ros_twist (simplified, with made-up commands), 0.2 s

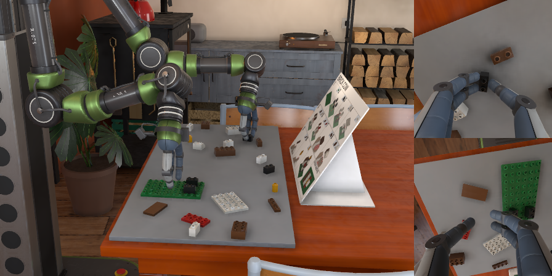R 422 -329 98, 1 8 -100, 7 99 8, 26, tips 0 -23 146, 12 21 147, -12 21 147. L 605 203 38, 4 11 -99, -36 -93 -11, 13, tips 0 17 146, 12 -14 147, -12 -14 147. Base. Camera 604 -1505 610, -8 94 -33, 100 8 0

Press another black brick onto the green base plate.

right_twist: {linear: {x: -0.071, y: -0.172, z: 0.037}, angular: {x: -0.15, y: 0.02, z: -0.03}}
right_gripper: {position: 0.026}
right_thumb: {thumb_x: 0.000, thumb_y: 0.000, thumb_z: 0.000}
right_index: {index_x: 0.000, index_y: 0.000, index_z: 0.000}
right_middle: {middle_x: 0.000, middle_y: 0.000, middle_z: 0.000}
left_twist: {linear: {x: -0.060, y: -0.114, z: 0.085}, angular: {x: 0.00, y: 0.01, z: 0.13}}
left_gripper: {position: 0.000}
left_thumb: {thumb_x: 0.000, thumb_y: -0.101, thumb_z: -0.054}
left_index: {index_x: 0.000, index_y: 0.067, index_z: -0.035}
left_middle: {middle_x: 0.000, middle_y: 0.067, middle_z: -0.035}
cmd_vel: {linear: {x: 0.000, y: 0.000}, angular: {z: 0.00}}
